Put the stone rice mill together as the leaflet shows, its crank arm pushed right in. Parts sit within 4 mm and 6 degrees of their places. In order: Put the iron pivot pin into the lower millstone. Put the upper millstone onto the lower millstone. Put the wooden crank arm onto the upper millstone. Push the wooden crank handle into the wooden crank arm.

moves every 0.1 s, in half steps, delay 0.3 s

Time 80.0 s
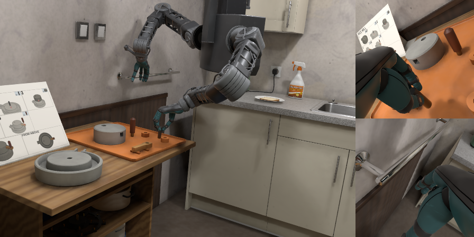C513 R447567766477597504534504594096t515488623i521606624m504606625r487607622e476474810 L488607653473596499596527501008t516466624i521444625m503443625r488449622e550538568

L433488415500490500500e508468487
L431488415500490500500e503472491
L431488415500490500500e499472492
L433486413500490500500
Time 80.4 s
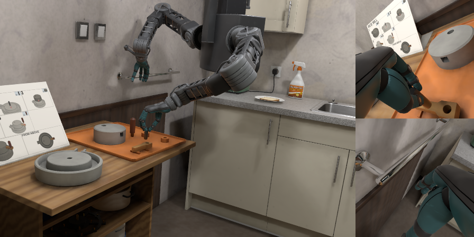C513 R447567765477597504534505594096t515488623i521606624m504606625r487607622e476474810 L472603632474596497596526509007t515466624i521444625m504443626r488449622e554528563

L433488413499490498500
L431488415497490499500
L432488417498490501500e478484503
L431488415500490500500e474482504
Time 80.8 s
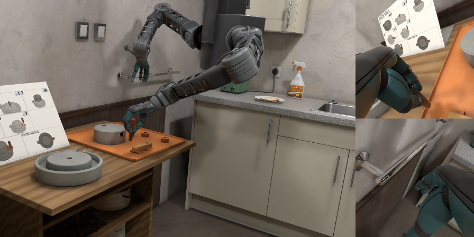C513 R447567765477597504534504594096t515488623i521606624m504606625r487607622e476474810 L459601616474597495595526515007t515466624i521444625m504443625r488449622e554522562

L433488413500490500500e471486508
L431486415500490500500e467486509
L431488415500488500500e462488513
L433488415497488499500
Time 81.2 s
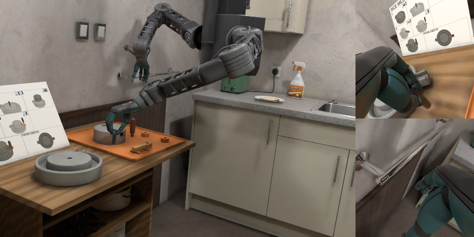C513 R447567766476597504534504594096t515488623i521606624m504606625r487607622e476474810 L445598597476597493594525522007t515466624i521444625m504443625r488449622e550519562

L433488415497490499500
L432490417500490500500
L434494417500490500500
L438500424500492500500e439498537
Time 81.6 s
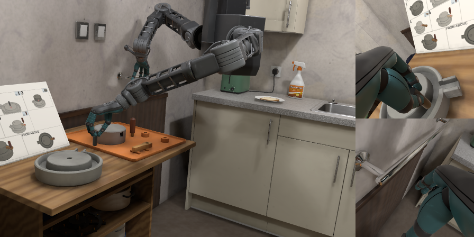C513 R447567765476597504534504594096t515488623i521606624m504606625r487607622e476474810 L428595576477597490592524531007t515466624i521444625m504443625r488449622e542516565

L459518448498494501500
L482532477498496501500
L498532494
hold
